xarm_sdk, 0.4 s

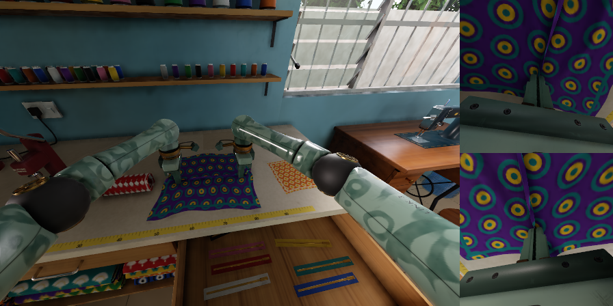R 672 -141 154, 0 1 -100, 100 -1 0, 2. L 681 110 154, 0 0 -100, -100 0 0, 2. Base. Head -10 35. Camera 218 -15 588, 81 -14 -57, -17 -98 0
right.set_servo_cartesian([671.5, -140.5, 154.3, 179.8, -0.3, 89.5])
right.set_gripper_position(17)
left.set_servo_cartesian([680.6, 110.1, 154.4, -179.9, -0.2, -90.1])
left.set_gripper_position(16)
base.move(0.0, 0.0, 0.0)
head.move(-10.0, 35.0)

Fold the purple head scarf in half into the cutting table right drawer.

right.set_servo_cartesian([671.9, -141.7, 177.2, 179.8, -0.2, 89.5])
right.set_gripper_position(0)
left.set_servo_cartesian([677.8, 111.4, 177.3, -179.9, -0.2, -90.1])
left.set_gripper_position(30)
base.move(0.3, -0.1, 0.0)
head.move(-10.1, 35.0)
